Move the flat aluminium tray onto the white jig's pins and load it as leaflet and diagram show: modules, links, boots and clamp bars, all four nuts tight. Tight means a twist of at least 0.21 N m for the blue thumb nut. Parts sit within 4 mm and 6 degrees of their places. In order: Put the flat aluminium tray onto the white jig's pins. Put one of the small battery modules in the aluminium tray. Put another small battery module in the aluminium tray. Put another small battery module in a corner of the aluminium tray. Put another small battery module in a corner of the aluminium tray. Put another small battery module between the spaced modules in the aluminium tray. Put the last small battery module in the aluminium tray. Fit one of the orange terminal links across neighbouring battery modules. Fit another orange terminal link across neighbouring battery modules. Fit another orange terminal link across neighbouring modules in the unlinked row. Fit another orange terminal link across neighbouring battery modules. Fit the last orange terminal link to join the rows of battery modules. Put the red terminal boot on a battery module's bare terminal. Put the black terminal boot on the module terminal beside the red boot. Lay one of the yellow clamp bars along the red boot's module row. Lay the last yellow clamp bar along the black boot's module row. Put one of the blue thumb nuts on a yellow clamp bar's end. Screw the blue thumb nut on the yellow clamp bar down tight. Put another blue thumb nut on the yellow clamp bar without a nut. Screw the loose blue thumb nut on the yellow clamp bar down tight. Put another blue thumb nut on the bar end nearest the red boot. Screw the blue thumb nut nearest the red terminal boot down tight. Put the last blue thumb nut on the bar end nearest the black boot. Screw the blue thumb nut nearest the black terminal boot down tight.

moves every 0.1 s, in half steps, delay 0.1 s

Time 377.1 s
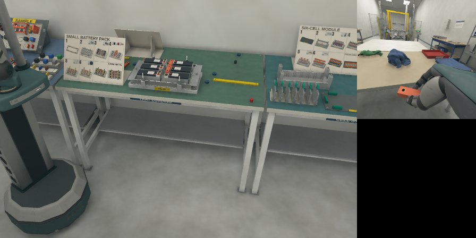C539 R269730473541581459434496425008t516530625i516562625m507545563e270617567

B500500557
R500500500500500500500 B500500561
B500500565
R502498501 B500500568
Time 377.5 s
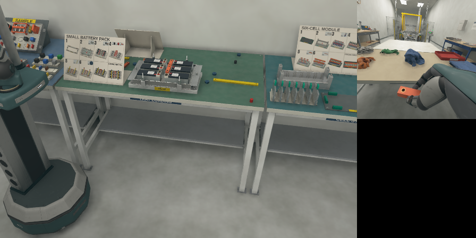C539 R289730476547581466446496416008t516530625i516562625m507545563e275617568

B500500571
B500500574
R500500500 B500500577
B500500579
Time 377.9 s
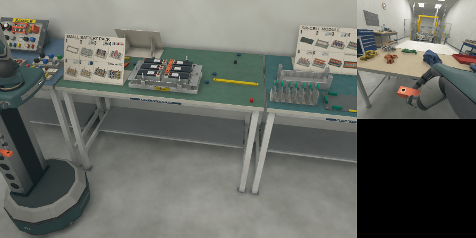C539 R320729487554581478468496405008t516530625i516562625m507545563e284617574

B500500580
B500500582
B500500584
B500500585
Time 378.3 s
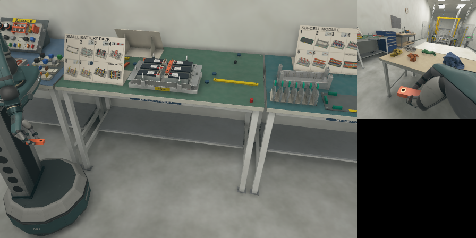C539 R344729503557581490489496401008t516530625i516562625m507545563e289617579

B500500586
B500500587
B500500586
B499500586
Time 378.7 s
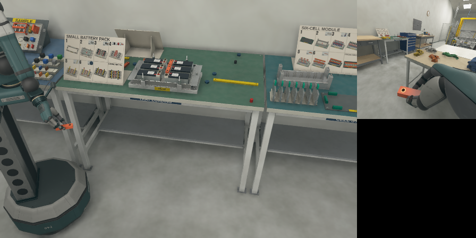C539 R368729528558581505515496401008t516530625i516562625m507545563e295617588

B499501585
B500501584
B500501583
B500500581
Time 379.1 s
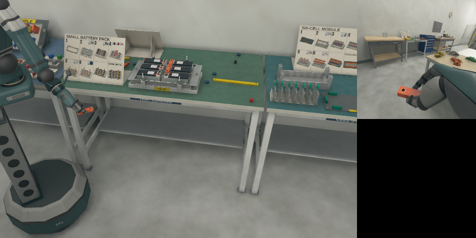C539 R385729563554581522543496410008t516530625i516562625m507545563e299617601

B500500579
B500500576
B500500574
B500500571
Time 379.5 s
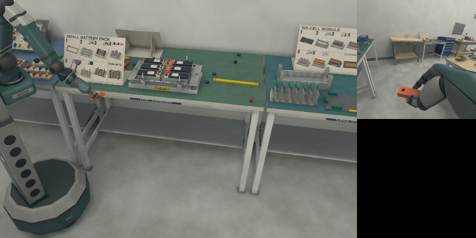C539 R392729594547581534563496422008t516530625i516562625m507545563e299617610

B500500568
B500500564
B500501560
R500500500 B500501556
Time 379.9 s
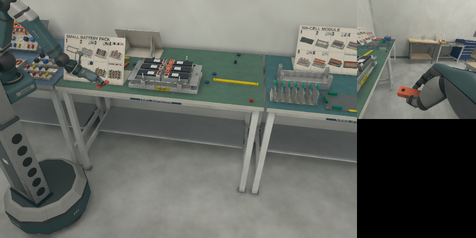C539 R391729618540581542576496435008t516530625i516562625m507545563e298617616

B499501552
B499501548
B500501544
R500500500 B500501539
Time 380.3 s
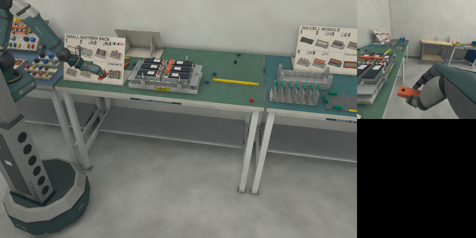C539 R387729641532581548586496450008t516530625i516562625m507545563e295617623

B500501534
B500501529
B500501524
R500500500 B500501518
